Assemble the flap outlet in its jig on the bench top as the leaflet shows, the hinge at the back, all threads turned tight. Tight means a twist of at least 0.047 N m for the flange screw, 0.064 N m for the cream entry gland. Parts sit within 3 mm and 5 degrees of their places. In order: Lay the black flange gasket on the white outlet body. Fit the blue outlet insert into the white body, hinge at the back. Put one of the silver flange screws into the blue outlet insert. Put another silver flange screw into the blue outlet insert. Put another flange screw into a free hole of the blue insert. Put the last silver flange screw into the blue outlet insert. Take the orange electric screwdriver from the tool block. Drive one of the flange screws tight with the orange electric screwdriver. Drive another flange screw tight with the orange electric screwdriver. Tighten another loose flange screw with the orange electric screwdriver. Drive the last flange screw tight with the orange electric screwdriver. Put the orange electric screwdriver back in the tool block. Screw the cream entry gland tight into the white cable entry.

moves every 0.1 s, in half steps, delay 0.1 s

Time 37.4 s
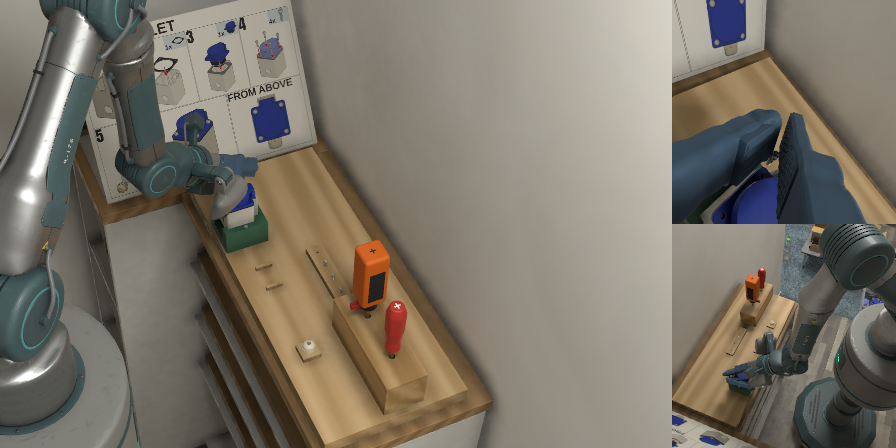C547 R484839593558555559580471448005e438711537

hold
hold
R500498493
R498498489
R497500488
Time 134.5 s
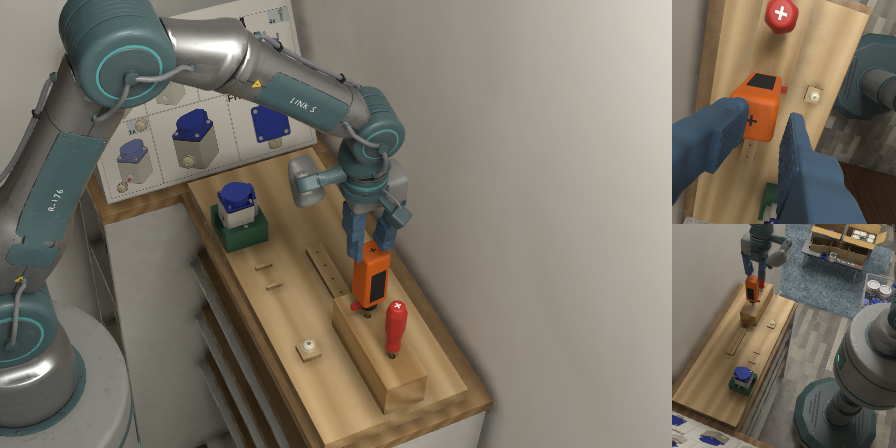C547 R525807518500600503409501459028e453691487

R394510459498518501500
R395526461498522501500
R408550469498526501500
R422570480498528501500
R444590491498530504500
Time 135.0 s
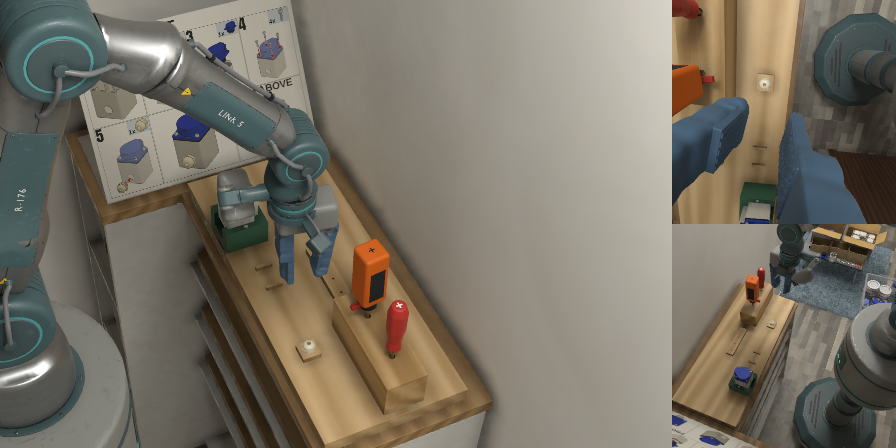C547 R500814509501600501402501478028e437684481

R465600501498530504500
R496602512498528504500
R520598523498524501500
R539590530500518500500
R546582530501514497500
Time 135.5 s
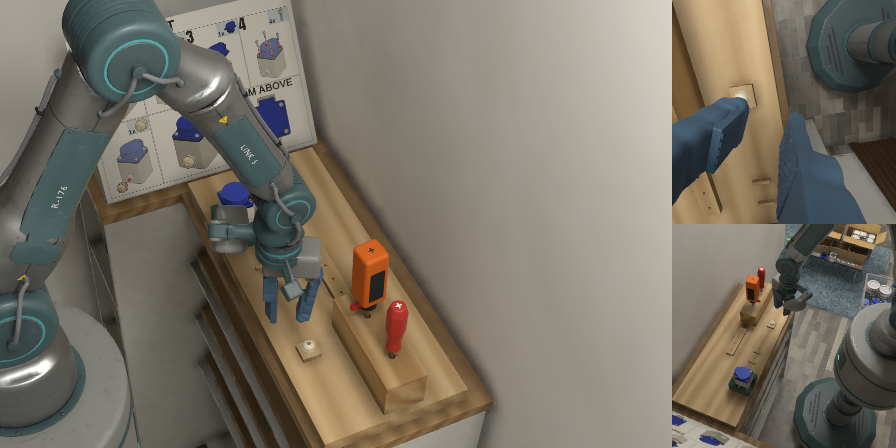C547 R498840512498600499400498503028e454692491

R539568522502510496500
R526556514502506496500
R512544507
R504536502
R501520502
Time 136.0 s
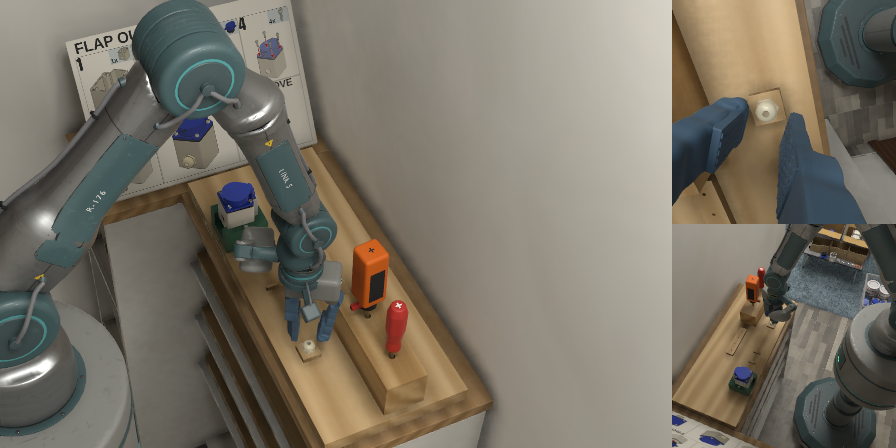C547 R506857517499600500400499509028e470705499

R500506500
hold
hold
hold
R500510500
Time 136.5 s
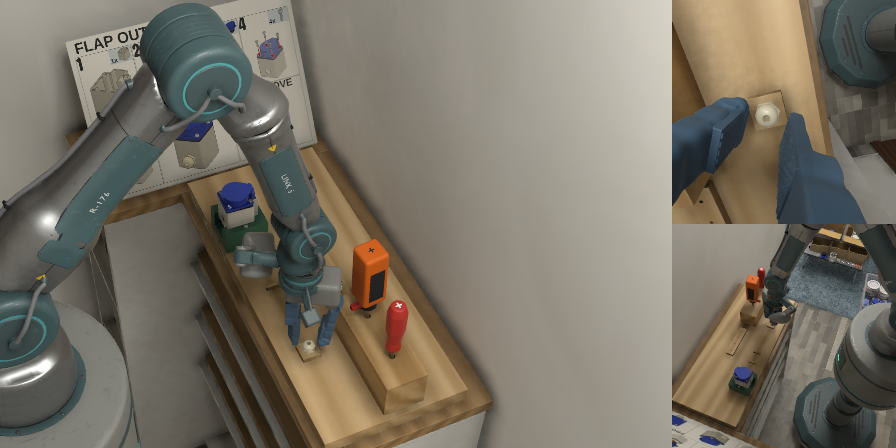C547 R506859517500600500400500509028e472707500

R503524501
R503528501502498499500
R502522499
R501514497
R501508497
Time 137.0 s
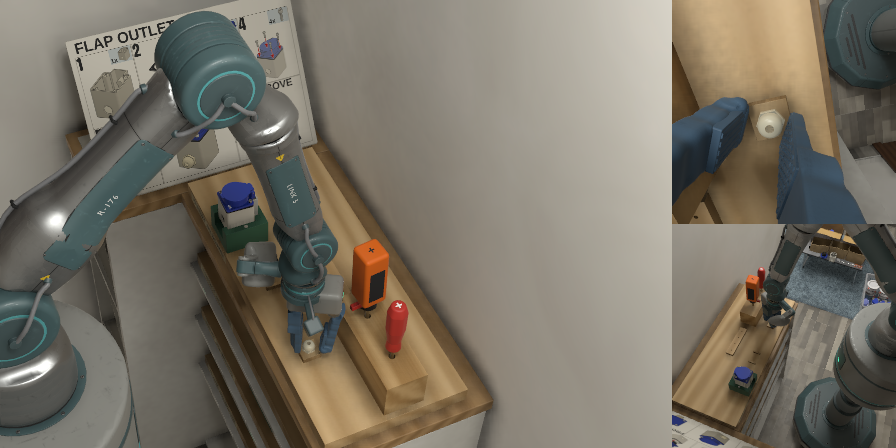C547 R507864517500600501400500508028e476711502

hold
R500498500
R498496501500500500486
hold
R497498499
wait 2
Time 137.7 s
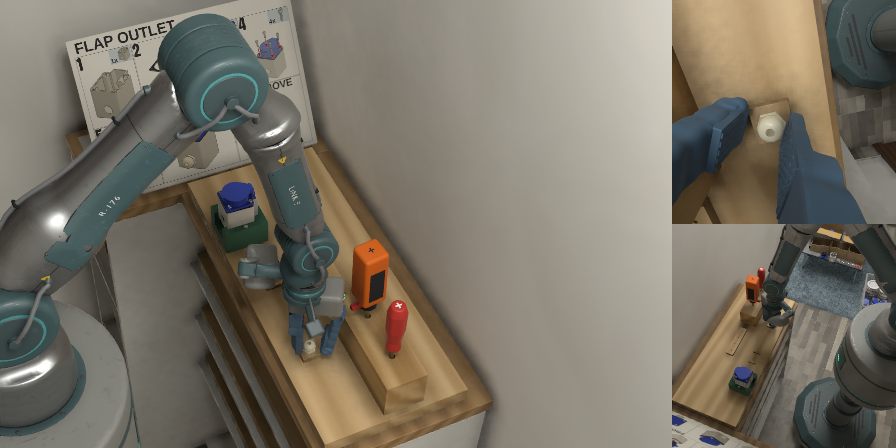C547 R507865517500600501400500508028e477712502

hold
hold
hold
hold
hold
R496476501498498501500
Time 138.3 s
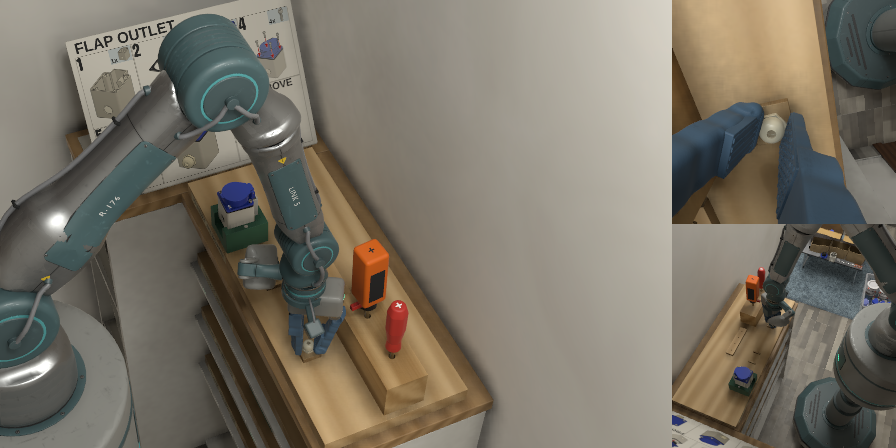C547 R507865517500600501400500508018e477712502

R488456503497492502500
R467456512493478504500
R448472522488460508500
R433484532483444511500
R426486537479436512500
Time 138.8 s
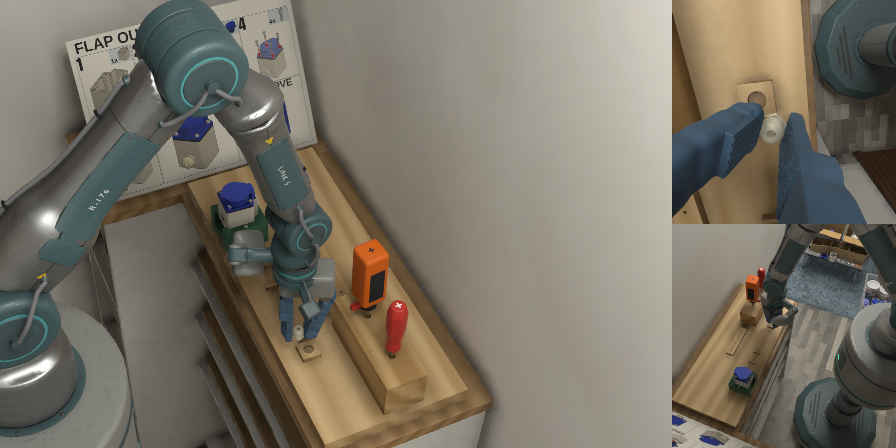C547 R502858519497600496400497492018e470707504

R427488534479432512500
R431488533478432510500
R437488532475430509500
R442488531474430508500
R447490532474432505500
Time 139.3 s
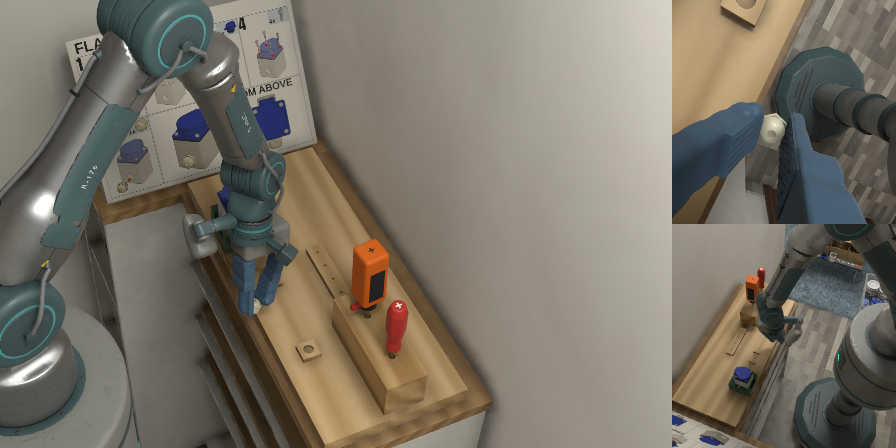C547 R484855529498596473423481438018e458706519

R452492532473432503500
R458492530472432501500
R460492531470434498500
R464492529469434496500
R468492531468434495500
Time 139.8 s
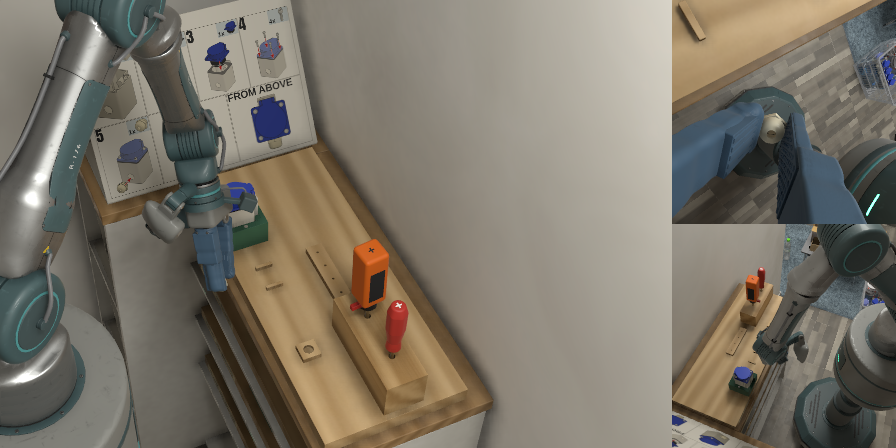C547 R472853537519587454472460413017e442710534

R469494530467434493500
R472494530467436490500
R475492531466436489500
R475492531465436487500
R478492531464438485500
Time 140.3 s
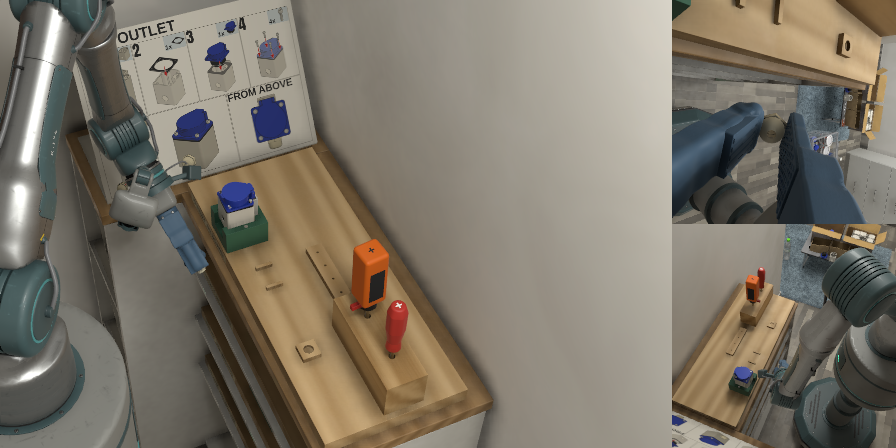C547 R464852546553569451519434427017e423717547

R479494530463438484500
R480494532462438479500
R482494531461440478500
R482492531462442475500
R486494530462442475500
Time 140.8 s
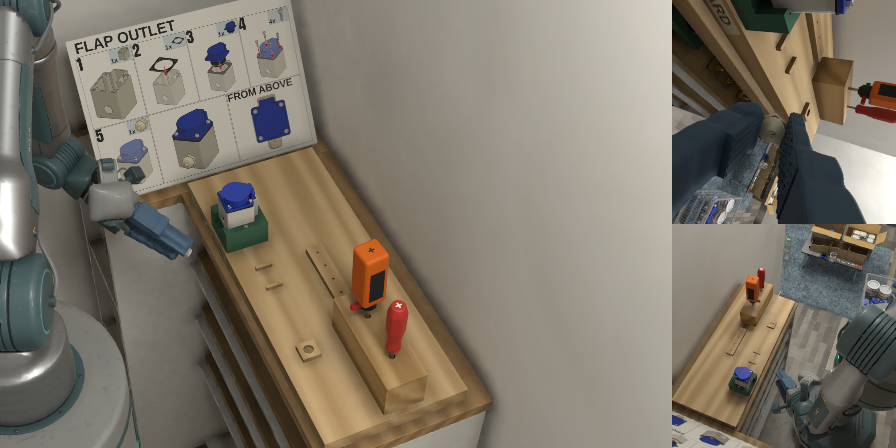C547 R458850555585544471536411471017e404729557

R489496531461442473500
R492498532460444471500
R496500534461444470500
R501502535460446469500
R509506535463450469500
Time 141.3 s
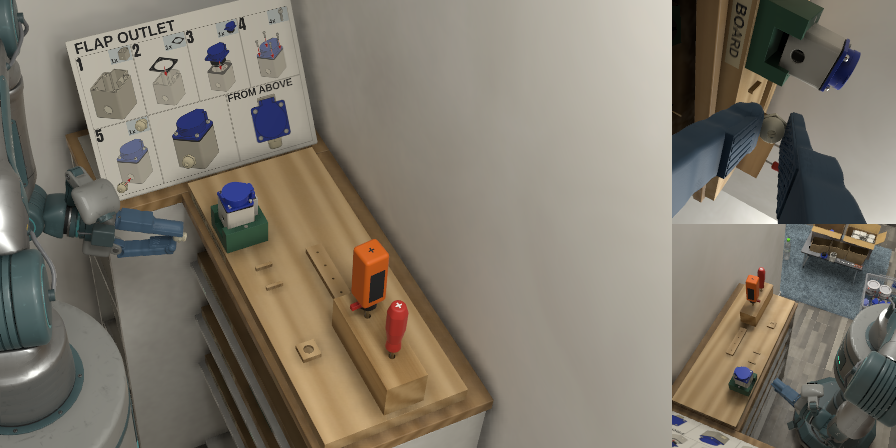C547 R456850565598517508515403520017e391745563

R518508534469456470500
R530510531476464478500
R539512527482474483500
R540510521492486491500
R536504515498494497500
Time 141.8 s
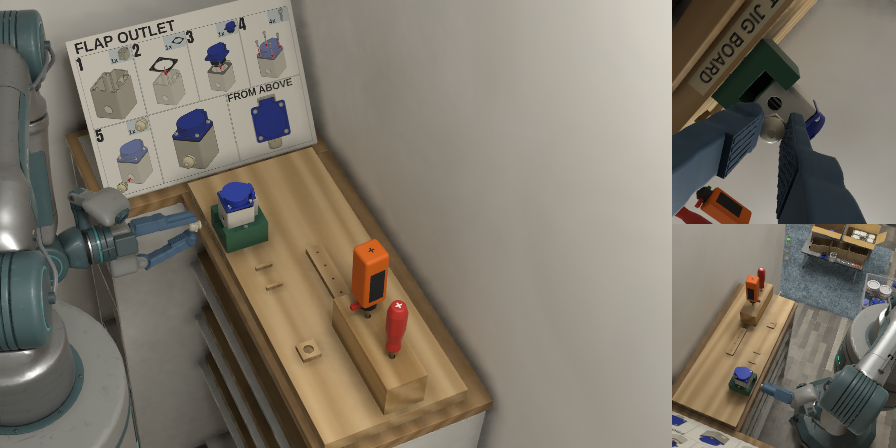C547 R462853574592501539482413545017e399760568

R520500506
R507498500
hold
hold
hold
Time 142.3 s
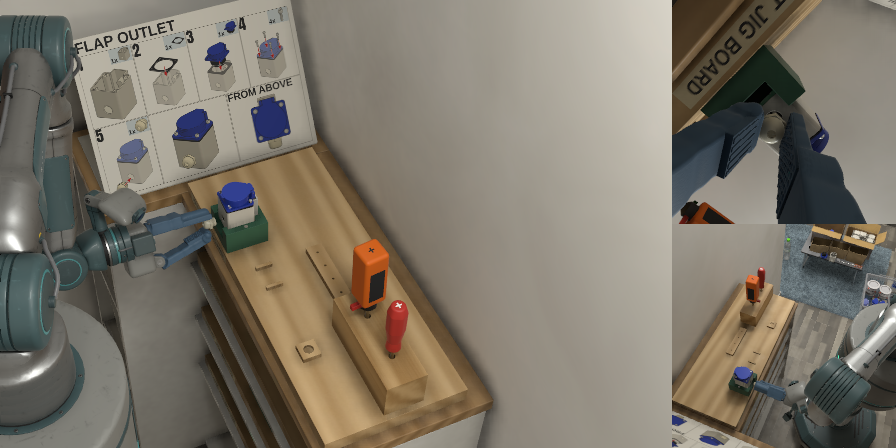C547 R466854576591500542479414546017e406762569

hold
R503496493
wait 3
R499498498
R503496501
R506494501
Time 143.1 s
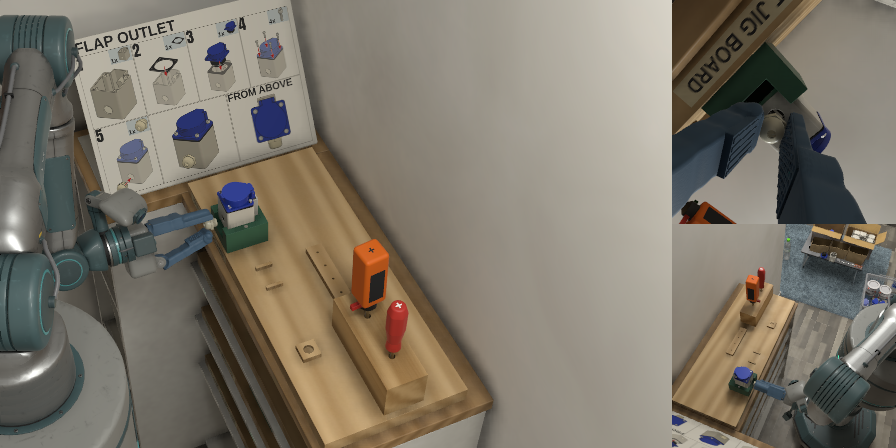C547 R467854576591500542479413546017e407762569

R508494502
R508496502
R508496502
R507498500
R504498499
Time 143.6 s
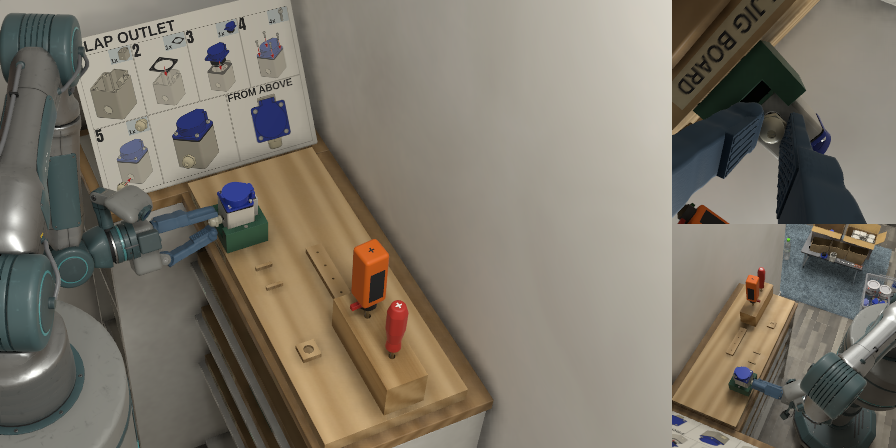C547 R469853577591500542479414546017e409761569

R503498501
R503496501
hold
R503498498
R503498498
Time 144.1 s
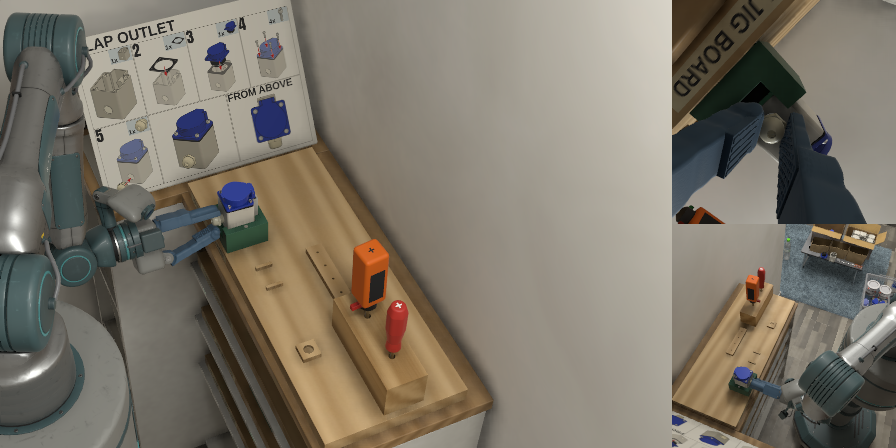C547 R470853578591500542479413546017e411761569

hold
R502498499
hold
R501498497
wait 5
R501496494541500519500
R502496489580500538500
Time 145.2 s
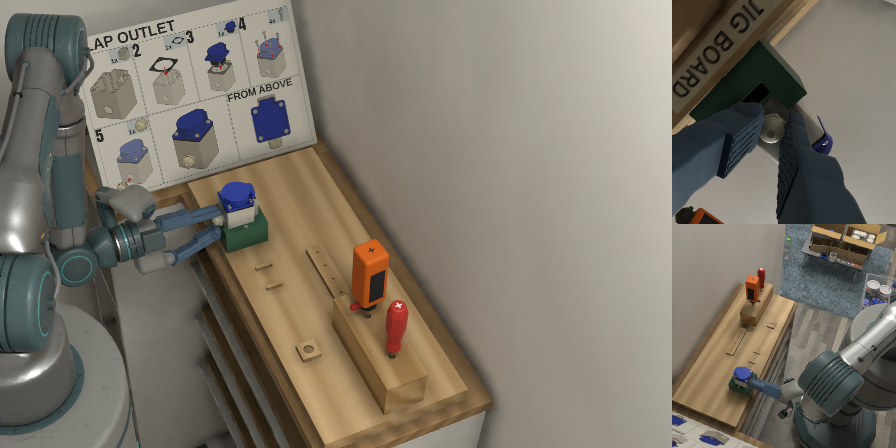C547 R470853578591500542479413546017e411761569

R504496488597502546500
R504498488597502546500
R502498489598502548500
R502498489585502542507
R499494496514500507500
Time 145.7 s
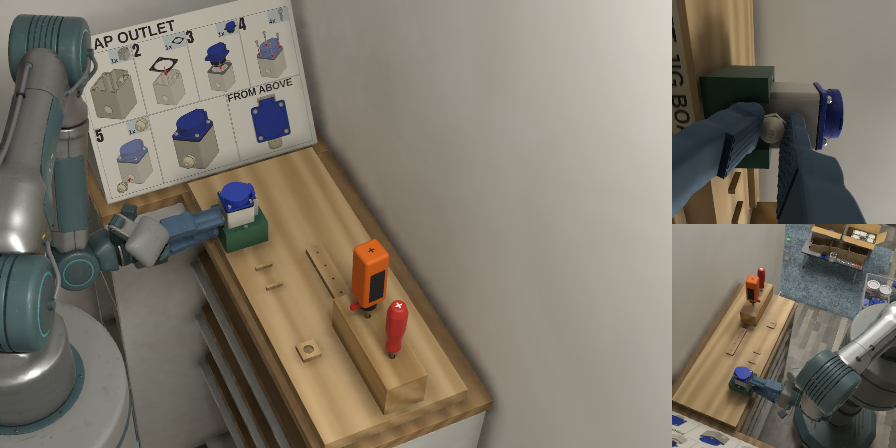C547 R471853576591500542515407467017e412761569

R497492502437500470500
R496492508398500450500
R494496509391500447500
R496500508389498448500
R494502506396498451490
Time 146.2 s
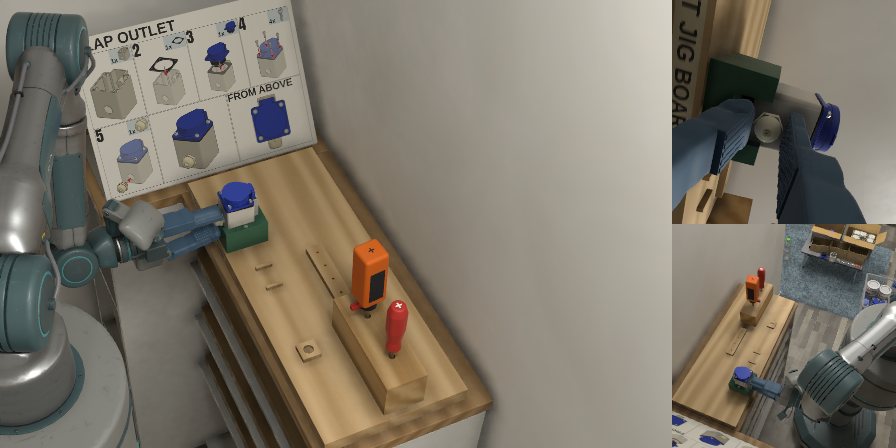C547 R471852577591500542495401510024e411760569

R497502502433498467500
R499502498482500490500
R503498493541500519500
R505496489587500541500
R504496488608500551500
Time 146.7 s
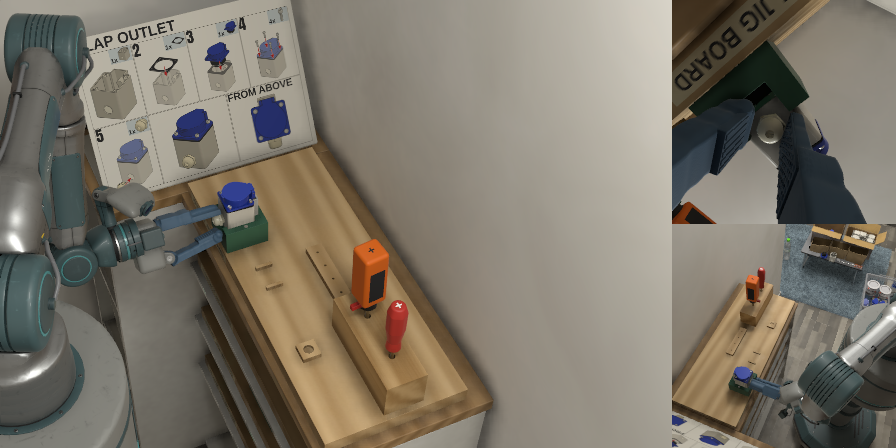C547 R470853578591500542479414546023e411761569

R506498487609502553500
R506498487609502553500
R504498488596502547507
R500496493522502512500
R497490499441502472500
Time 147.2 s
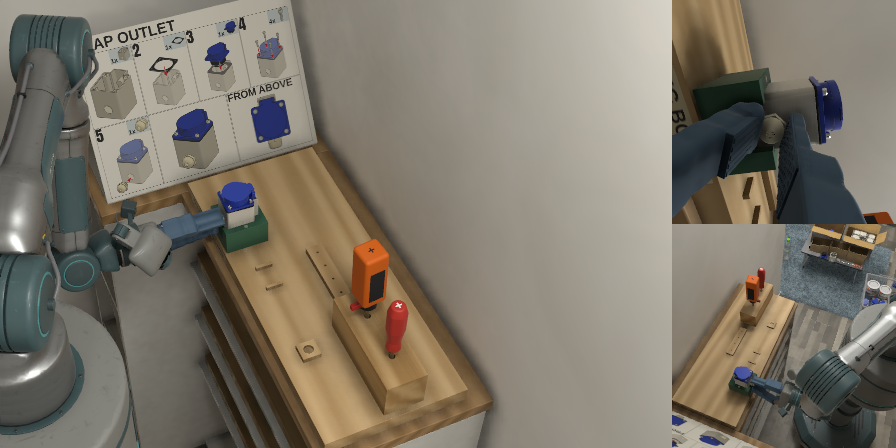C547 R472853576591500543521413455017e413761569

R494490506398500450500
R495496511388498447500
R495502511388498447500
R496502508396500451490
R497502502434500469500
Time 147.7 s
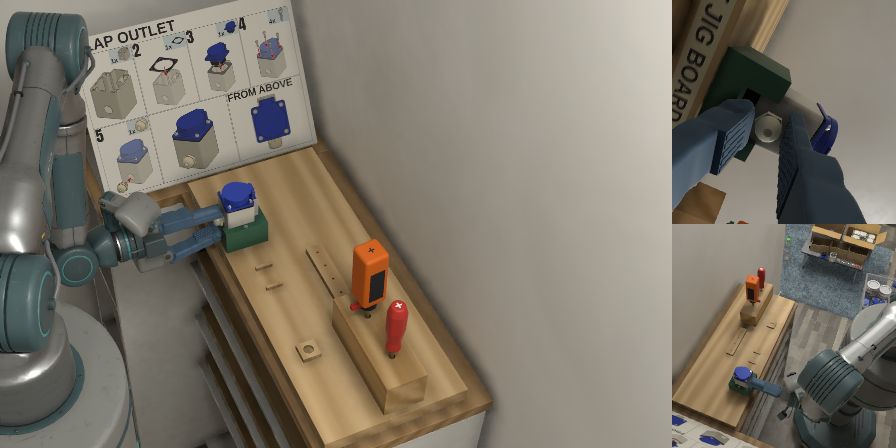C547 R471852578591500542486406530024e411760569

R499500496483500492500
R502498492541500519500
R505496489586500539500
R504496488608500551500
R504498488612502553500
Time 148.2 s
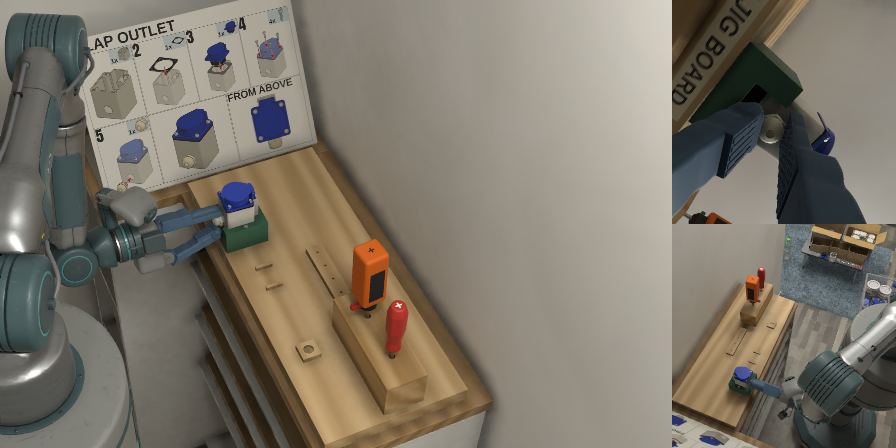C547 R471853578591500542486405529018e412761569

R506500487610502555500
R504500488595502546510
R501496494521502510507
R498490501441500472500
R494490506397500453500
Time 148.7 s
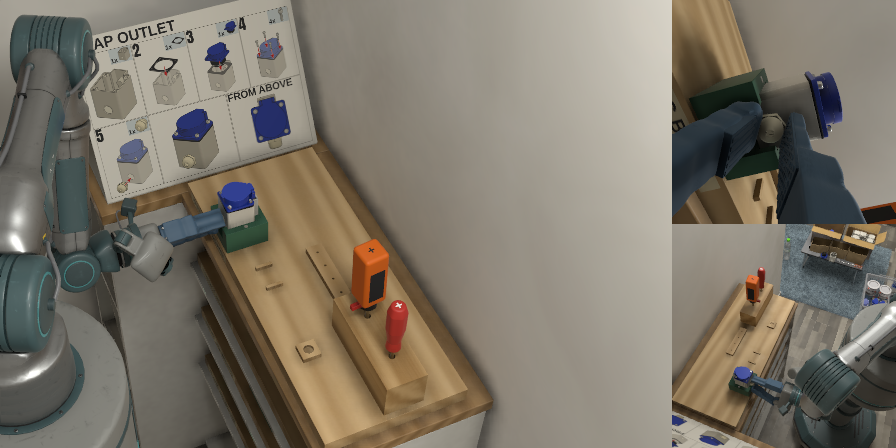C547 R472853576591500542520413456024e413762569

R494496509389500448500
R494500509388498447500
R496502508396498451500
R498502504434500469500
R500500500475500488500
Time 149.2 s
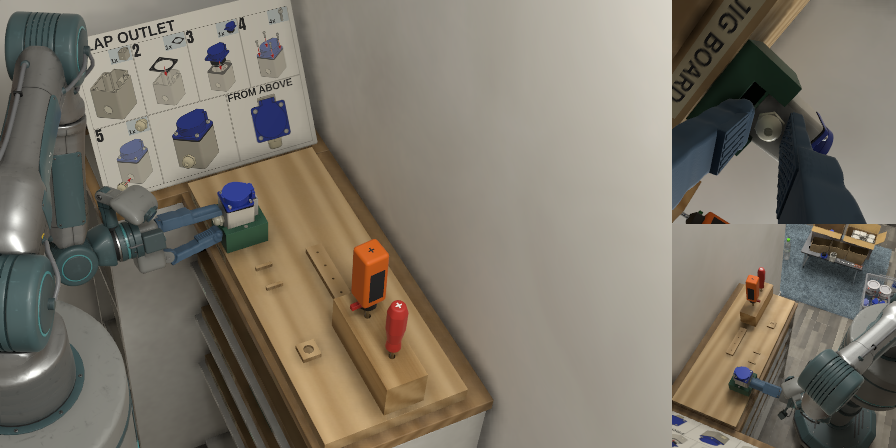C547 R471853578591500542479414547025e411760569

hold
hold
R501498497502498499490
R499498496509498503500
R502498492548500521500
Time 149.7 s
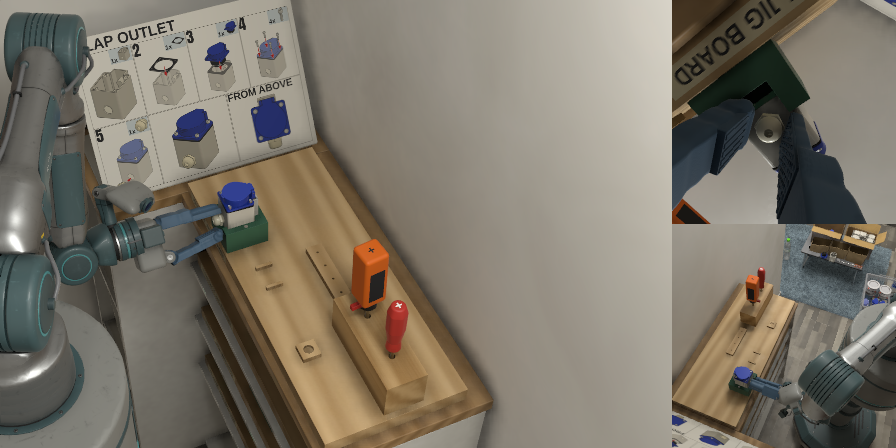C547 R470853579591500542474422556023e411761569

R502496489587502541500
R504496488605502551500
R504498488609500553495
R506500487612500553500
R504500488596502547510
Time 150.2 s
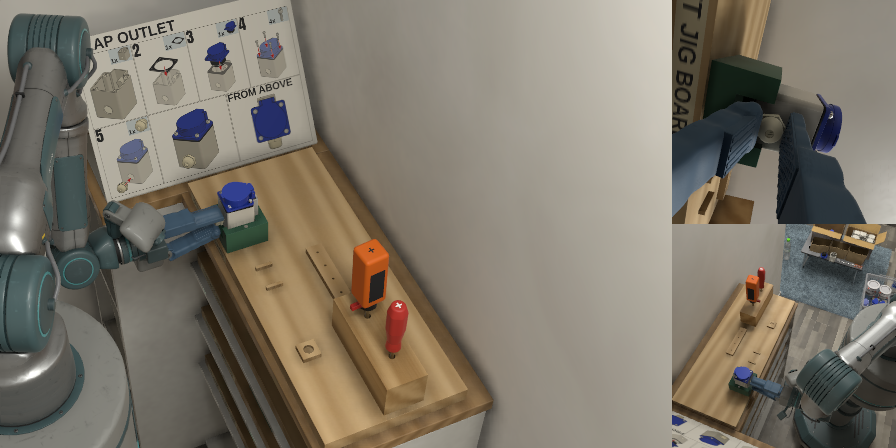C547 R471853577591499542504401489018e412761569

R501496494520502513506
R497492502439500473500
R494492506399500452500
R494496509390500445500
R494500509388500447500
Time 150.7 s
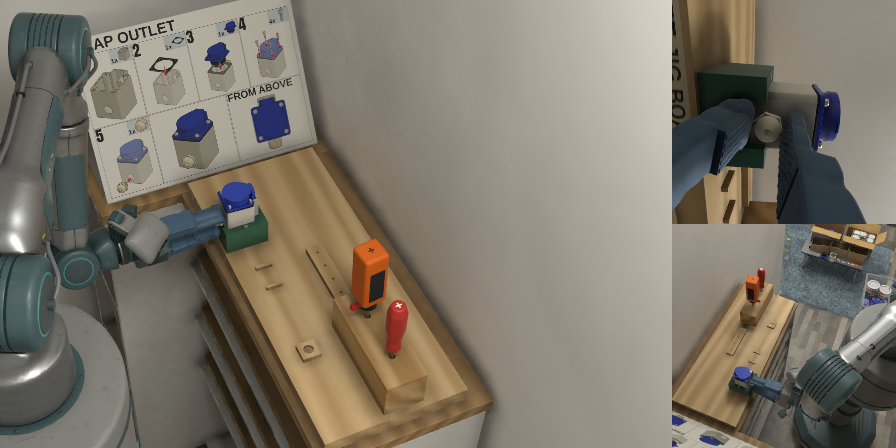C547 R471852577591500542505401490024e412760569

R494502506396500451490
R497502502434498469500
R501502497482498490500
R503498491541500519500
R505496489585500542496
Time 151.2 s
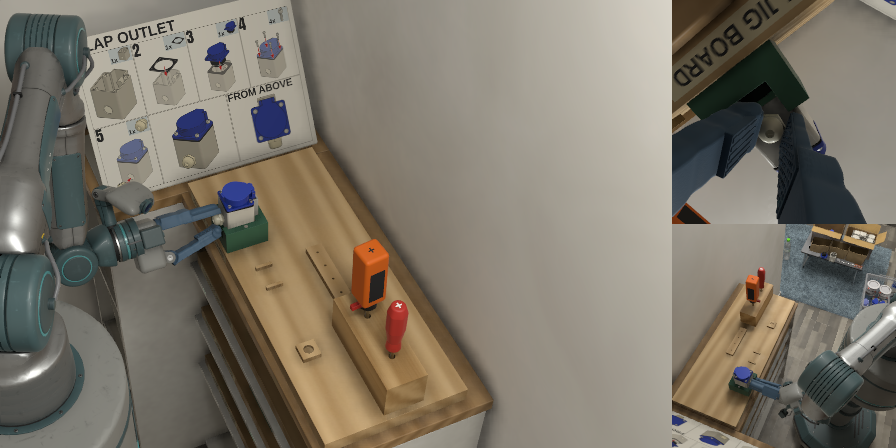C547 R470853578591499542474420554018e411761569

R504496488606500552500
R506498487610502555500
R506500487612502553500
R504500488596502547510
R501496494521502510507
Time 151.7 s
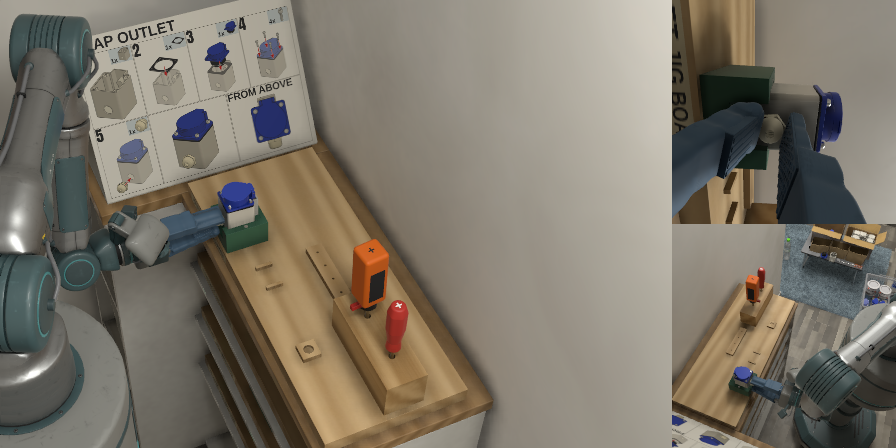C547 R471853576590499543514406469017e413762569

R498492501441502472500
R494492506397500453500
R494494509388500447500
R494500509388500447500
R496504508398500450490
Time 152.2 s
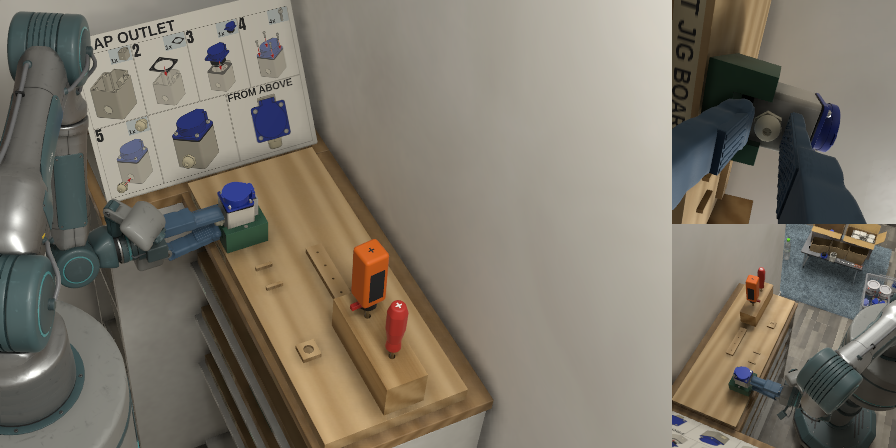C547 R471852577591500542495401510025e412760569

R497504502434498469500
R501502497482498490500
R504498492541500519500
R505494489587502541496
R504496488607502554500
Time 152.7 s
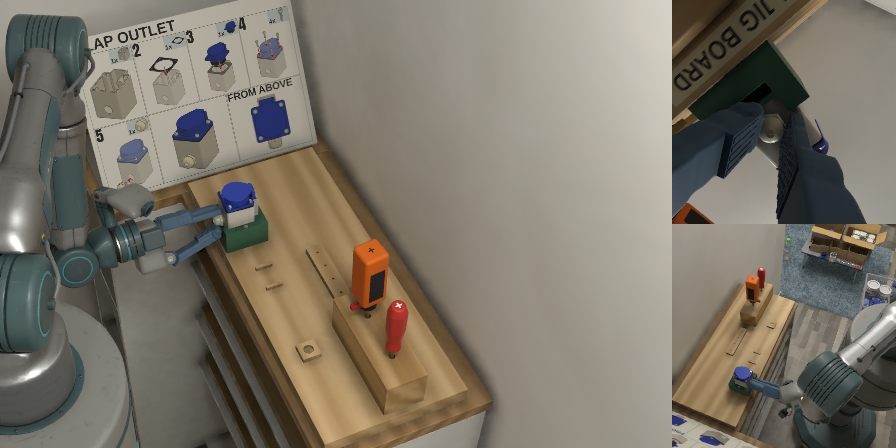C547 R470853578591499542478414546017e411761569

R506498487610502555500
R506500487611502552500
R504500488595502546510
R501496494521500510507
R498490501441500472500
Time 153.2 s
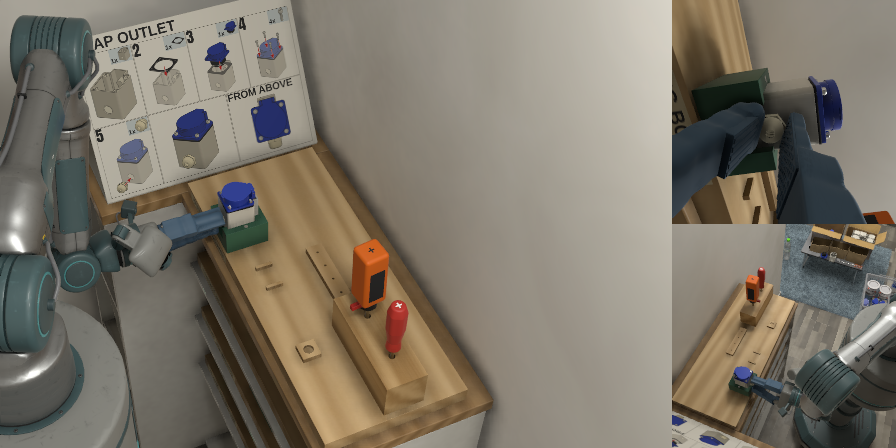C547 R472853576591499542521414454017e413762569

R494492506399502452500
R494494509388500447500
R492500510388500447500
R496502508396500451500
R497502502434500469500
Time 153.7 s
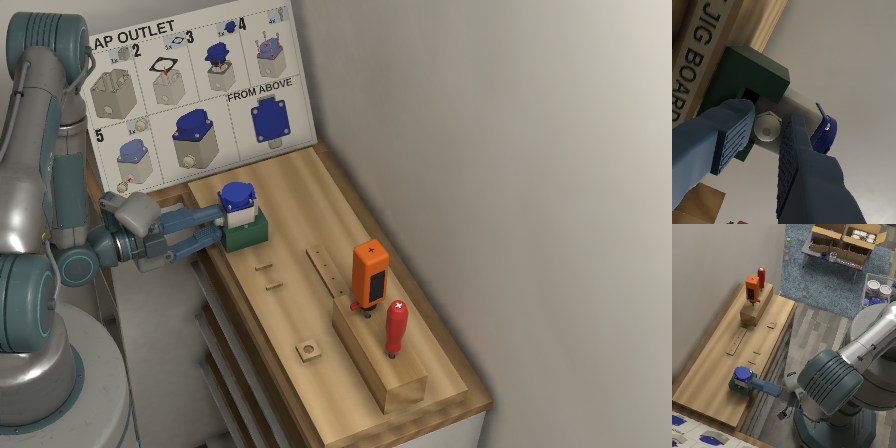C547 R471852578591500542486406530024e411760569

R499500498475498488500
hold
hold
R501498497500500500490
R502498496508500504500
